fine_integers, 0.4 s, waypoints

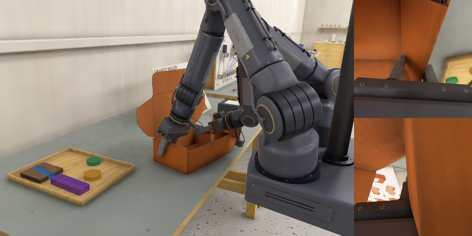R 459 -109 68, 89 -5 -46, 6 100 0, 2. L 474 119 49, 37 7 -93, 10 99 11, 33. Base. Camera -119 885 462, 56 -78 -29, -81 -59 2
45943,-10926,6761,648,20489,-342,237,47428,11913,4946,1731,27610,1314,3270,0,0,0

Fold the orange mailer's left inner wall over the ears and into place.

45909,-10827,6189,672,20355,-395,0,47536,12306,4646,1742,27253,1752,2252,-4,-15,-1
